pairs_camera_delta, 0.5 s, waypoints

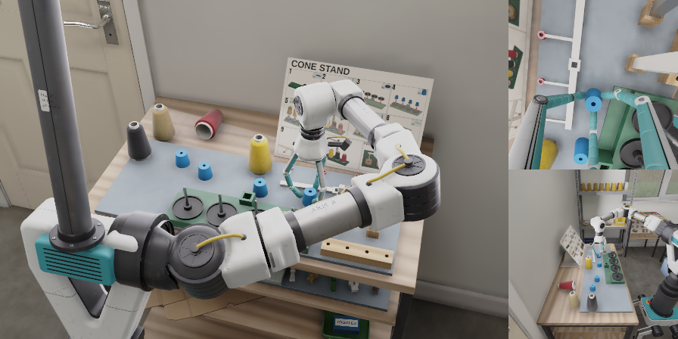R 143 63 1499, 4 73 68, -57 57 -59, 34, tips 0 -24 200, 20 12 200, -21 12 200. Base. Camera 1103, -4 -74 -68

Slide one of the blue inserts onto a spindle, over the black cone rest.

position x=+0 y=+1 z=+0 rotation rx=+0.1 ry=+0.0 rz=+0.0 grip=-18 thumb thumb_x=+0 thumb_y=+3 thumb_z=+0 index index_x=-7 index_y=-4 index_z=-1 middle middle_x=+4 middle_y=-2 middle_z=-1 | base forward=+0 left=+0 turn_left=+0.0
